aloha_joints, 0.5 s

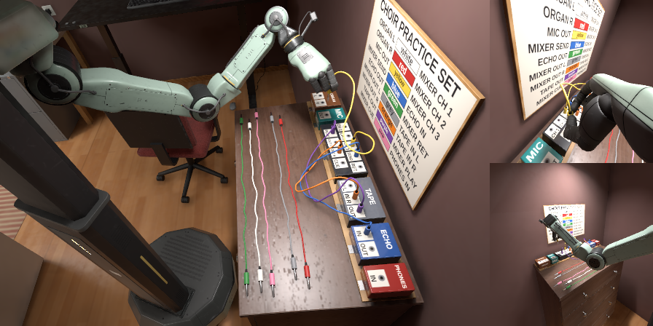R joints 44 49 79 -49 -102 83, 484 -613 211, 16 -41 -90, -79 -60 14, 0, tips 21 43 129, 24 69 131, 8 54 76, -14 52 68. Torso joints 682. Base. Camera -319 -712 797, 57 32 -76, 36 -92 -12
[0.760, 0.861, 1.376, -0.862, -1.788, 1.457, 0.00, 0.021, 0.043, 0.129, 0.024, 0.069, 0.131, 0.008, 0.054, 0.076, -0.014, 0.052, 0.068, 0.682, 0.000, 0.000, 0.000]

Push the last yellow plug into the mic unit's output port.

[0.722, 0.786, 1.243, -0.773, -1.635, 1.813, 0.00, 0.025, 0.064, 0.117, 0.029, 0.049, 0.118, 0.008, 0.054, 0.076, -0.014, 0.052, 0.068, 0.682, 0.000, 0.000, 0.001]
